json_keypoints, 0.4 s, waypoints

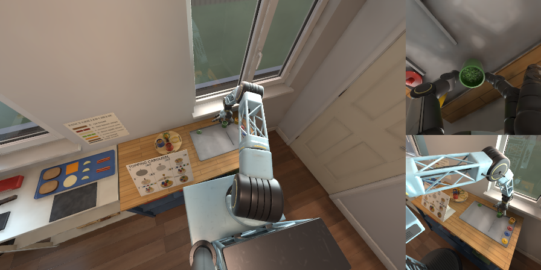R 835 -240 57, -1 -1 -100, 59 81 -1, 50, tips 0 -41 176, 30 116 164, 0 33 178, -30 117 164. Base. Camera 10 186 1168, 54 -13 -83, -24 -97 0
{"arm": {"points": [835.8, -238.8, 176.6, 814.4, -268.4, 57.0, 855.9, -211.6, 56.2], "thumb": [0.0, -40.7, 175.5], "index": [30.3, 116.2, 164.3], "middle": [0.0, 33.0, 177.7], "ring": [-30.3, 116.8, 163.9]}, "base": [0.0, 0.0, 0.000]}

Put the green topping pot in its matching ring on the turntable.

{"arm": {"points": [816.6, -223.2, 203.5, 799.8, -246.6, 83.8, 832.2, -202.1, 83.2], "thumb": [0.0, -30.0, 173.6], "index": [30.3, 109.1, 169.1], "middle": [0.0, 18.1, 173.9], "ring": [-30.3, 105.0, 172.3]}, "base": [0.1, 0.0, 0.000]}
